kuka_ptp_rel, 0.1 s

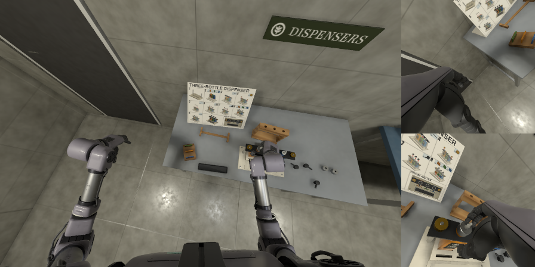R joints -14 6 114 -16 -69 38, 394 -353 163, 1 0 -100, 84 -55 1, 49, tips 15 18 124, 24 83 126, 5 80 126, -11 40 66, -27 38 60. L joints -6 35 122 29 -88 -2, 395 404 240, -22 22 -95, -92 26 28, 96, tips 15 12 123, 26 -105 124, 5 -106 125, -16 -106 122, -40 -102 103. Torso joints 729. Base. Camera 217 -2 917, 36 -1 -93, -3 -100 0

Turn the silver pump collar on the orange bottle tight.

R: PTP_REL {A1 2.24, A2 1.69, A3 -1.95, A4 1.63, A5 -0.19, A6 0.26}
R: GRIP(42.9)
L: PTP_REL {A1 0.41, A2 -0.21, A3 -0.21, A4 -0.08, A5 -0.16, A6 -0.21}
